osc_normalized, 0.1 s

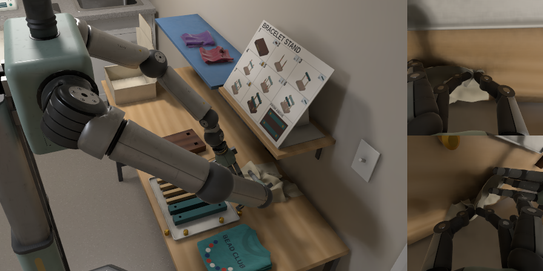R 675 -102 66, 40 62 -67, -36 78 51, 0, tips 0 -9 144, 23 77 145, 0 8 145, -23 77 145. L 659 69 18, 41 -7 -91, 12 99 -2, 3, tips 0 7 144, 23 -97 134, 0 -15 146, -23 -95 136. Base. Camera 58 -930 1113, 33 72 -61, 92 -39 3

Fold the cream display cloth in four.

[0.000, 0.000, 0.000, 0.000, 0.000, 0.000, 1.00, 0.000, 0.000, 0.000, 0.000, 0.000, 0.000, 0.000, 0.000, 0.000, 0.000, 0.000, 0.000, 0.000, 0.000, 0.000, 0.000, 0.000, 0.000, 0.91, 0.000, 0.000, 0.000, 0.000, 0.000, 0.000, 0.000, 0.000, 0.000, 0.000, 0.000, 0.000, 0.000, 0.000, 0.000]
